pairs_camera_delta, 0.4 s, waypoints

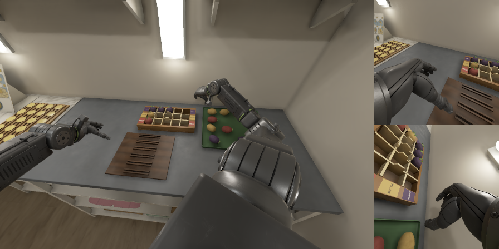R 82 -144 838, 11 38 92, -82 -48 30, 35, tips 12 7 104, 13 71 105, 5 37 62, -8 34 55, -18 33 50. L -348 29 589, 49 31 82, 66 49 -58, 81, tips 13 10 103, 18 -89 104, 3 -90 105, -11 -90 102, -24 -88 86. Base. Head -54 45. Camera 1471, 0 -70 -71

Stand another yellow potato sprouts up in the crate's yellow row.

R: position x=+126 y=+6 z=+11 rotation rx=-13.5 ry=+23.4 rz=+30.6 grip=+1 thumb thumb_x=+0 thumb_y=+0 thumb_z=+0 index index_x=+0 index_y=+0 index_z=+0 middle middle_x=+0 middle_y=+0 middle_z=+0 ring ring_x=+0 ring_y=+0 ring_z=+0 little little_x=+0 little_y=+0 little_z=-1 | L: position x=+0 y=+0 z=+0 | base forward=+0 left=+0 turn_left=+0.0
